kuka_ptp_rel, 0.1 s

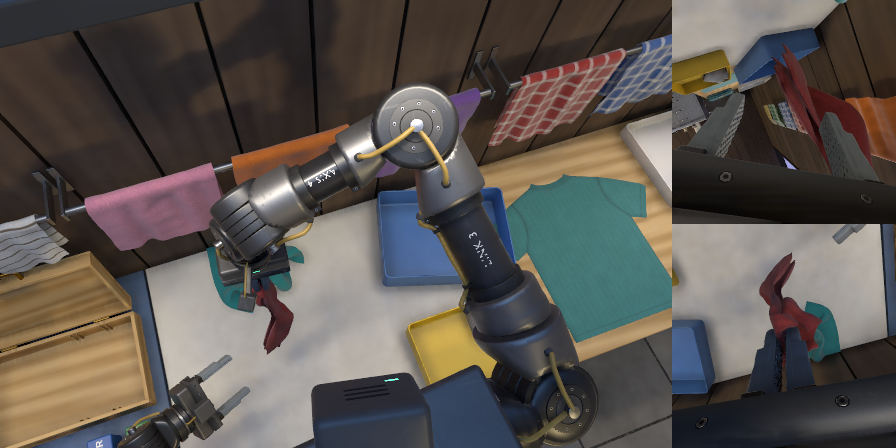R joints 118 -2 -106 104 -62 27 27, 416 29 422, -8 4 -100, 14 99 3, 6. L joints -18 24 7 124 -69 -3 169, 324 150 210, 35 -87 -34, 82 11 56, 70. Torso joints 880. Camera 111 17 1284, 38 -17 -91, -39 -92 0

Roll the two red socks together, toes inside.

R: GRIP(7.1)
L: PTP_REL {A1 0.15, A2 -0.10, A3 -0.19, A4 0.25, A5 0.00, A6 -0.65, A7 0.00}
